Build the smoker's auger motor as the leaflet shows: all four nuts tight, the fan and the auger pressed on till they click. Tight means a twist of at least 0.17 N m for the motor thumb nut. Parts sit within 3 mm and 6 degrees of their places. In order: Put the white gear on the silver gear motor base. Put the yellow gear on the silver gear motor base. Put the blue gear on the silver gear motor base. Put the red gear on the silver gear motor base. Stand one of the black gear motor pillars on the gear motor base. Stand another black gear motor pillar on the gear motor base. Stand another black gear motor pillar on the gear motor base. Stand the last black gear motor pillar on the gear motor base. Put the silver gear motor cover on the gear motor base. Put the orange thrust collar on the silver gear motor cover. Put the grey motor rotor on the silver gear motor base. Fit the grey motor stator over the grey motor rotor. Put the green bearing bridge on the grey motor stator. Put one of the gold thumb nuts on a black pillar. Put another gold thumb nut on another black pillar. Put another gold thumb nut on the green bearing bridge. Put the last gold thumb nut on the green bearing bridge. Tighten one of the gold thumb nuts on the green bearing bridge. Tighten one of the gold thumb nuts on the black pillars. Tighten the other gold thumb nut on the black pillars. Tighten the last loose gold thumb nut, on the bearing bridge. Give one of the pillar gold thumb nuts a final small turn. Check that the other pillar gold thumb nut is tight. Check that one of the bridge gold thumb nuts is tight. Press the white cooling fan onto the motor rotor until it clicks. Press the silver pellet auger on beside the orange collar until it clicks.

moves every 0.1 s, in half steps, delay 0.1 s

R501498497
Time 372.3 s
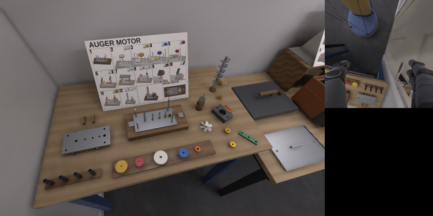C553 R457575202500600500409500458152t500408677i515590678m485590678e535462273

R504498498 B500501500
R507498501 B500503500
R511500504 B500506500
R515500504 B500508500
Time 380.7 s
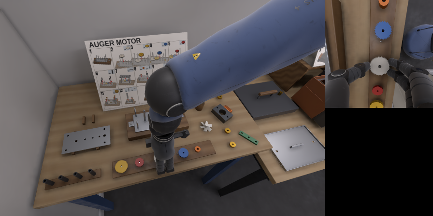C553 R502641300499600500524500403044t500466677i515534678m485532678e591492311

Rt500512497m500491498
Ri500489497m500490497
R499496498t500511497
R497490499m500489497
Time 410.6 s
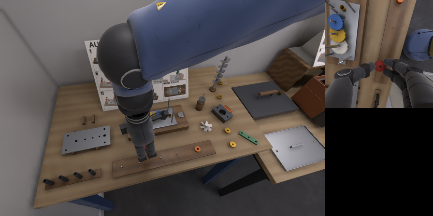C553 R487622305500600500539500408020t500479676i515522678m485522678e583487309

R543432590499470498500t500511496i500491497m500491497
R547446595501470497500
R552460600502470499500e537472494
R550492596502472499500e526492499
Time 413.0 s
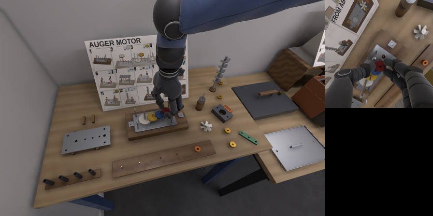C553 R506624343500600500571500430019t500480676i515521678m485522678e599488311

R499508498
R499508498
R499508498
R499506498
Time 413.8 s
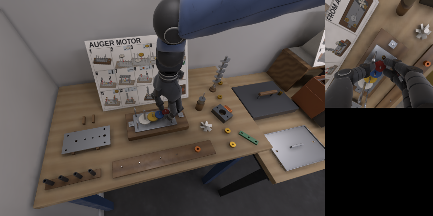C553 R506626343500600500571500430019t500480676i515521678m485522678e599490312

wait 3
Rt500506498i500494498m500495498
Rt500501500i500499500m500499500
Rt500499500i500501500m500501500
Rt500498500i500502500m500502500
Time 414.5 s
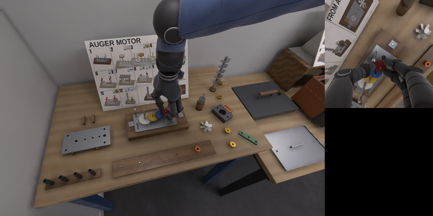C553 R506626343500600500571500430021t500479677i515522678m485523678e599490312

Rt500496500i500503500m500503500
Rt500494500i500505500m500505500
Rt500494500i500505500m500505500
Ri500502500m500503500
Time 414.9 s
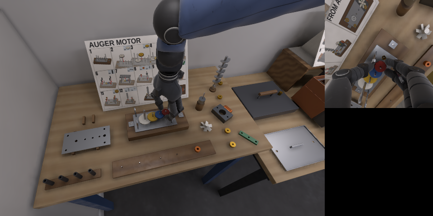C553 R506627343500600500571500430030t500474677i515526678m485527678e599490312

Rm500500501
Rm500499500
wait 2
R498490496
R500470496
R498442495
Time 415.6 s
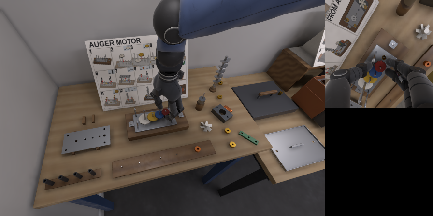C553 R506626343500600500571500430034t500471677i515528678m485528678e599490312

R493410490
R476404476499504498500
R442432445499510498500e459472488
R413470419499516498500e430492490
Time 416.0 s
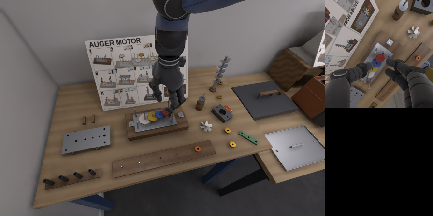C553 R504610341500600500571500429034t500471677i515527678m485528678e601481309

R401494409499522498500e420508492
R401502409500524500500e420516492
R406508409500526500500e420526492
R409512410498526501500e416528490
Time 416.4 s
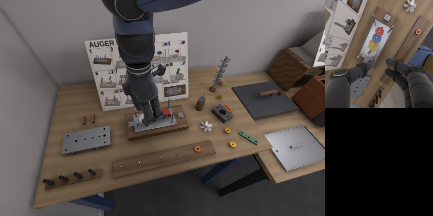C553 R484607323500600500559500419034t500471677i515527678m485528678e585480307

R407518411498526501500
R405520411500526500500
R407528411500526500500
R408530412501524502500e410540475
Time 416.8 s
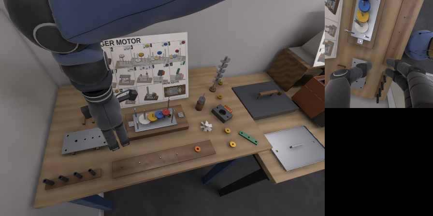C553 R464611305501600500542499409034t500471677i515527678m485528678e566486304

R413540414501522502500e411546472
R423542427501516502500e420546473
R446540450500510500500e443540480
R471528474500506500500
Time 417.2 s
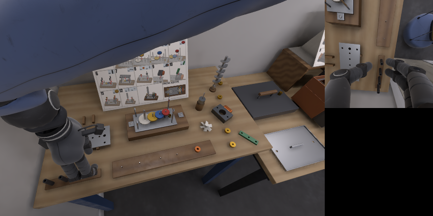C553 R445619287500600500527500404034t500471677i515527678m485528678e546495298

R490514487
hold
hold
hold
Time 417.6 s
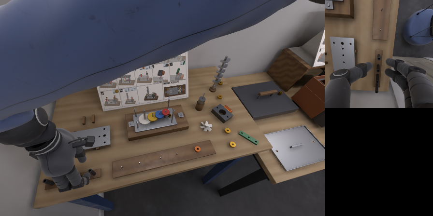C553 R441624284501600500524500403034t500471677i515527678m485528678e542498296

R502516499t500505500i500495500m500495500
R503534501
R502542499t500505500i500495500m500495500
R501538497t500505500i500495500m500495500
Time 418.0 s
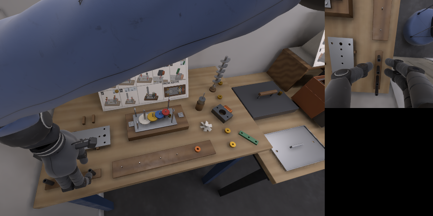C553 R441627284500600500524500403027t500474677i515524678m485525678e542501297

R501526497t500501500i500499500m500499500
R501512497t500505499i500496499m500496499
R500504496t500501500i500499500m500499500
Rt500506498i500496499m500496499
